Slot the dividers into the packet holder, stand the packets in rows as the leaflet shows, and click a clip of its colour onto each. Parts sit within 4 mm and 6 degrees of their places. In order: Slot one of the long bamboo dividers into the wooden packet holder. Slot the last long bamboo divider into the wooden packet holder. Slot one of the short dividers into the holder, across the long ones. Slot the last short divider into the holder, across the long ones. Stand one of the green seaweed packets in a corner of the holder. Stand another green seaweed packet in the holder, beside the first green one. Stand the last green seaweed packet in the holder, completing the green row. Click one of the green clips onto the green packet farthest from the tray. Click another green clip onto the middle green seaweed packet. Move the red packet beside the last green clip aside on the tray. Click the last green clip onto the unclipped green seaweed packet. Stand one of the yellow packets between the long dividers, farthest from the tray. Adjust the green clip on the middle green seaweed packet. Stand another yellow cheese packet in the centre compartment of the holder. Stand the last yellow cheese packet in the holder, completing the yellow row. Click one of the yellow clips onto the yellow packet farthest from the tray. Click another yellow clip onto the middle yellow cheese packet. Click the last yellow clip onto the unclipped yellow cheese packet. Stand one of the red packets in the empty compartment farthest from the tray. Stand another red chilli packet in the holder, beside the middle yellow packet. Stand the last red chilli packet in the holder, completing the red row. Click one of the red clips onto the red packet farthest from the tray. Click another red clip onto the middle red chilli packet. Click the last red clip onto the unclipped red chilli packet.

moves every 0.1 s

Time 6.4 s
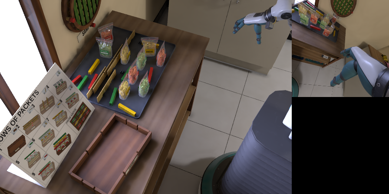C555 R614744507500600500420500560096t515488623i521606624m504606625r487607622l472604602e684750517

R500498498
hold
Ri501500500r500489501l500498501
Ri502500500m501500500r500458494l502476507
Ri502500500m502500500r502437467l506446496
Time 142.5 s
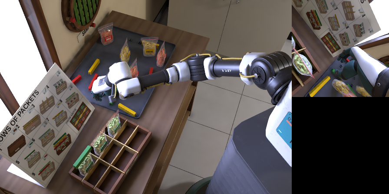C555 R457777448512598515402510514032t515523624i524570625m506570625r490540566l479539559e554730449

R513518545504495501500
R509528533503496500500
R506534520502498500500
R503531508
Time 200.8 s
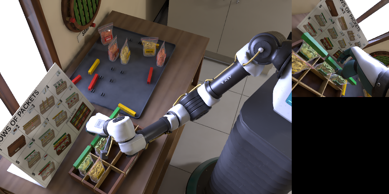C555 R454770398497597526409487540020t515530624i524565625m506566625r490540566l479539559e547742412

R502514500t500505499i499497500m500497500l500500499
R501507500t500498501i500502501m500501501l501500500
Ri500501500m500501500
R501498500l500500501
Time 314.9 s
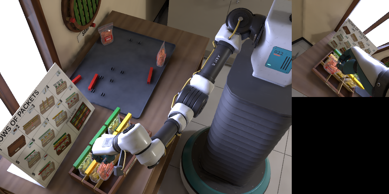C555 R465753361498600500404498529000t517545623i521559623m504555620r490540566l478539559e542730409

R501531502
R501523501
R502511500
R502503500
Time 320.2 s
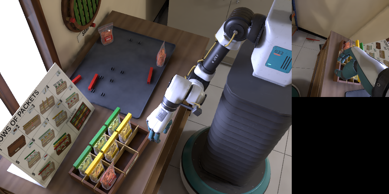C555 R514765393503600502430504429030t515524624i524569625m506569625r490540566l478539559e557770461

B498499481
B497498470
B495497459
B494496450
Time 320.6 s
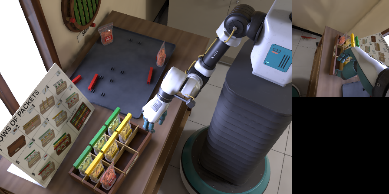C555 R509765406504600502424504436030t515524624i524569625m506569625r490540566l478539559e557770468

B494496442
B493496435
B492496428
B491495423
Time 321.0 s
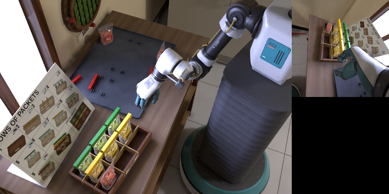C555 R503765433504600501413504451030t515524624i524569625m506569625r490540566l478539559e562770484

B491495418
B491495416
B490495414
B490495415
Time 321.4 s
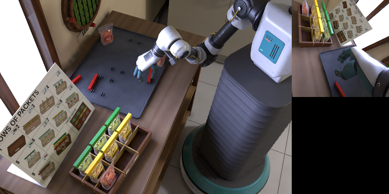C555 R502765469504600500404504474030t515524624i524569625m506569625r490540566l478539559e571770503

B490495417
B491495421
B492495424
B493496431
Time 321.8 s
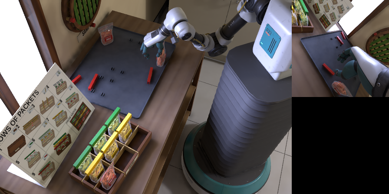C555 R509765501504600499400504496030t515524624i524569625m506569625r490540566l478539559e585770519

R500499498 B493496438
B494496445
B495497455
B496498464
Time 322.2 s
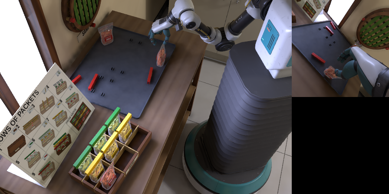C555 R518765521504600499401504511030t515524624i524569625m506569625r490540566l478539559e596770528

B497498474
B499499485
hold
hold
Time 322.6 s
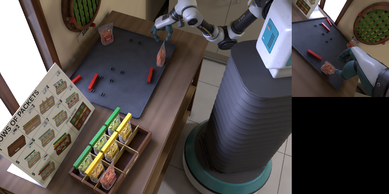C555 R520765526504600499401504515030t515524624i524569625m506569625r490540566l478539559e600770531

hold
hold
hold
R503502500
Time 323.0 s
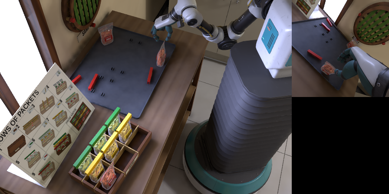C555 R520765525504600499401504515030t515524624i524569625m506569625r490540566l478539559e600770531

R505506501
R504511501
R502513500
R501509499
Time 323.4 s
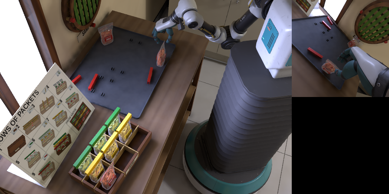C555 R521770526504600499401504515030t515524624i524569625m506569625r490540566l478539559e604771532

hold
R500499498
hold
hold
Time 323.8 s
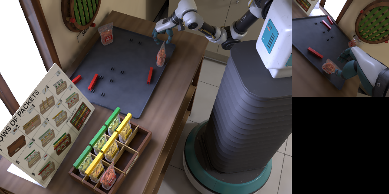C555 R521770526504600499401504515030t515524624i524569625m506569625r490540566l478539559e605771532

hold
hold
hold
R500499498
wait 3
R501505500501501501500
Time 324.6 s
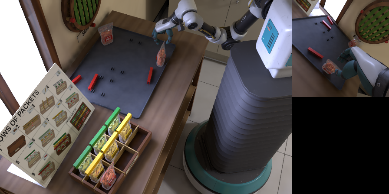C555 R521770526504600499401504515030t515524624i524569625m506569625r490540566l478539559e605771531

R501512502
R501517501
R501516500
R501515499
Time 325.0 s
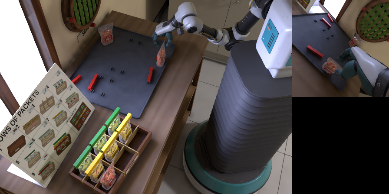C555 R521776526503600499401503515030t515524624i524569625m506569625r490540566l478539559e609772531

R500512499
R500507499
hold
hold
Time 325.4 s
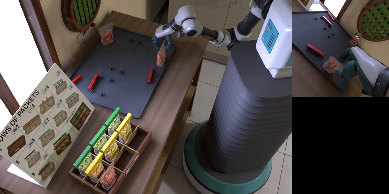C555 R521780527503600499401503515030t515524624i524569625m506569625r490540566l478539559e612773531

hold
Rt500507501i499496500m498496501
Rt500510500i498493498m498492497
Rt501511499i499492498m499492497
Rt502513498i499493498m500492497
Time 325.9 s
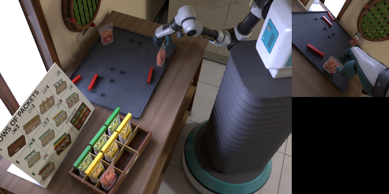C555 R521780527503600499401503515012t516534624i522562623m504561623r490540566l478539559e612773531

Rt502512498i500494499m500493497
Rt502511498i499494499m500493497
Rt501509498i499494499m500493497
Rt501513496i499494498m500494498
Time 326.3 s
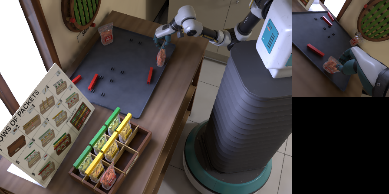C555 R521780527503600499401503515000t517542623i521557623m504555620r490540566l478539559e612773531

Rt501514495m500494497
Rt501517493i500494498m501493496
Rt501519491
hold
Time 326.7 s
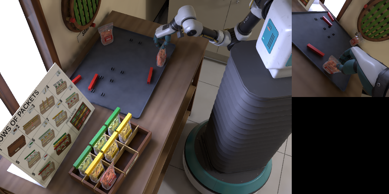C555 R521780527503600499401503515000t518544623i522558623m505554620r490540566l478539559e612773531

Rt500520490
R500494499
R500484499
R500473499
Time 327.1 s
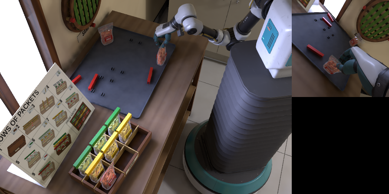C555 R521776527503600499401503515000t518545623i522559624m505555620r490540566l478539559e610772531

R500464498
R500462498
R500466498
R500476499
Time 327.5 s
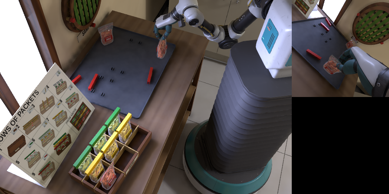C555 R521763526503600499401503516000t518545623i522559624m505555620r490540566l478539559e601770532

R501488499
R501496499
hold
hold
B500500502
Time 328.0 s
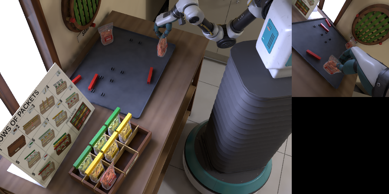C555 R521762527503600499401503515000t518545623i522559624m505555620r490540566l478539559e599769533

B500500509
B500500519
B500500530
B500500541
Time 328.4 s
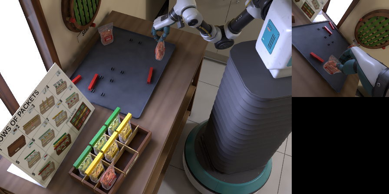C555 R518762519503600500400503509000t518545623i522559624m505555620r490540566l478539559e596769531

B500500550
B500500559
B500500566
B499500573
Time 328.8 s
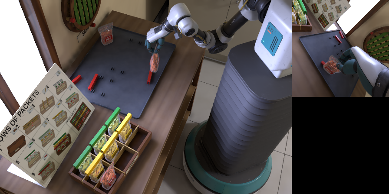C555 R510762498503600500400503492000t518545623i522559624m505555620r490540566l478539559e586769524

B499500577
B500501581
B500501584
B500500585
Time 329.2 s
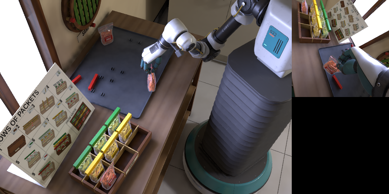C555 R507762468503600501405503469000t518545623i522559624m505555620r490540566l478539559e575769511

B500500584
B500500583
B499500579
B499500573
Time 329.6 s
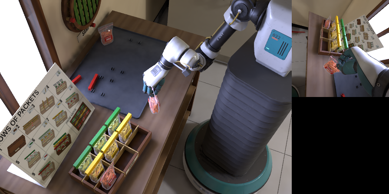C555 R510762438503600502415503448000t518545623i522559624m505555620r490540566l478539559e566769495

B500500568
B500500561
B500500553
B500500544
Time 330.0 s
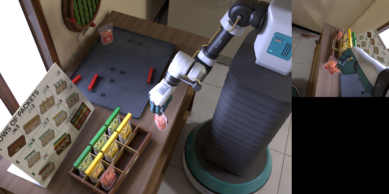C555 R517762418502600502425503434000t518545623i522559624m505555620r490540566l478539559e562769482

B500500534
B500501524
B500501513
hold
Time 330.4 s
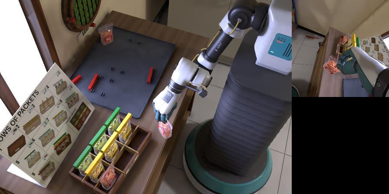C555 R520762411502600502429503429000t518545623i522559624m505555620r490540566l478539559e561769477

hold
hold
R495497496500504500500
R489496491500509500500
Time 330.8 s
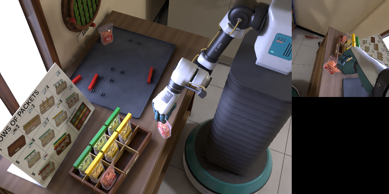C555 R519761410502600502427503432000t518545623i522559624m505555620r490540566l478539559e561769476

R482495486499515501500
R478495484499518501500
R475495482500520501500
R474494482500520501500
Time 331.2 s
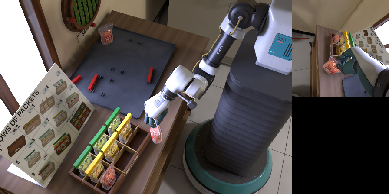C555 R509760403502600501412502453000t518545623i522559624m505555620r490540566l478539559e562767464

R473494482500520502500
R473494482499520502500
R474494482499521502500
R474494482500521502500
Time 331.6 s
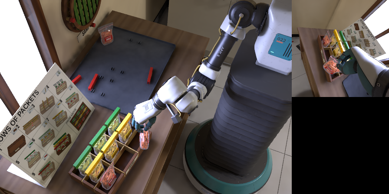C555 R498758396501600499402501479000t518545623i522559624m505555620r490540566l478539559e560761452

R474494482500521502500
R474494482500520502500
R474494482499520502500
R475493483500520502500
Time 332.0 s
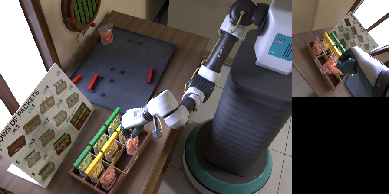C555 R488757389499600500400499504000t518545623i522559624m505554620r490540566l478539559e556752440

R475494484500520501500
R478497485500517501500
R485508490500512501500
R494517495500506501500
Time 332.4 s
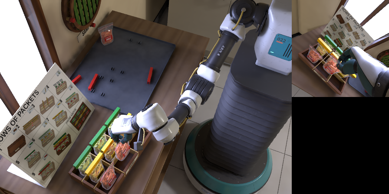C555 R478759383498600501404498529000t518545623i522559624m505554620r490540566l478539559e553742431

R499515499
R501505501499501501500
hold
hold
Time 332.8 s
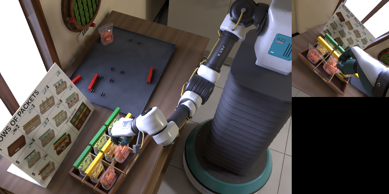C555 R478762383498600500405498530000t518545623i522559624m505554620r490540566l478539559e553743432

R501497500
R501500500500498500500
R502503501499496500500
R502507502499495500500
R502508502
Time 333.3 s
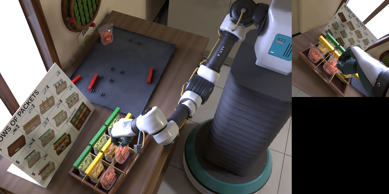C555 R478764383498600499403498526000t518545623i522559624m505554620r490540566l478539559e553745434

R502511501
R502512500
R501514500
R501518501
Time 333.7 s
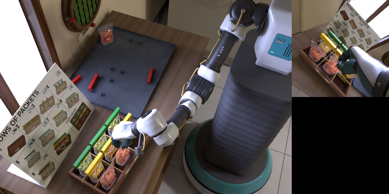C555 R478769383498600499403498525000t518545623i522559624m505554620r490540566l478539559e554747435

R501518501
R502515501499500501500
R502509500
hold
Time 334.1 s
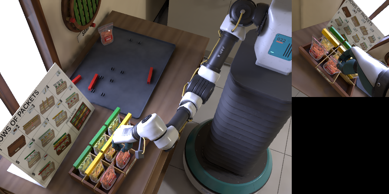C555 R478776383497600498403498525000t518545622i522559624m505555620r490540566l478539559e555749437

hold
Rt498503498i500494498m500495497
Rt499501499i500498499m500498499
Rt500499500i500501500m500501500
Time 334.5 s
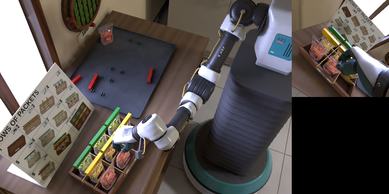C555 R478776383497600498403498525000t517543623i522558623m505554620r490540566l478539559e555749437

Rt500499500i500504501m500504501
R501499501t500497500i500506501m500506501
R501497501t499483501i501513501m500515503
R501486501t498483501i501512501m501512504
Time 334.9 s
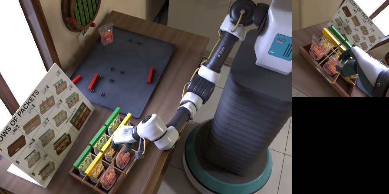C555 R478776383497600498403498525019t517533624i522569625m505565622r490540566l478539559e555749437

R501474500500500500500t498487501i501506501m501507503
R501468500i501498501
R502470501i501496500m501500501
R502480501
